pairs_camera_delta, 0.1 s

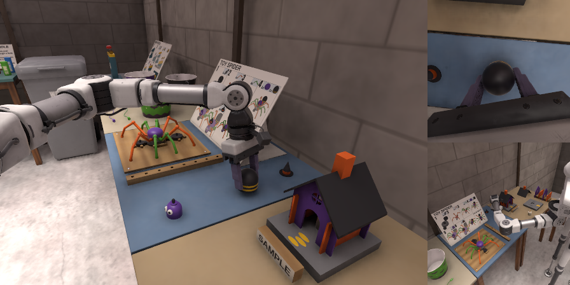R 88 99 654, 14 94 31, -72 31 -62, 56. Base. Camera 414, 1 -89 -45

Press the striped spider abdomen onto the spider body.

position x=+0 y=-41 z=-20 rotation rx=+0.1 ry=-0.2 rz=-0.2 grip=-10 | base forward=+0 left=+0 turn_left=+0.0
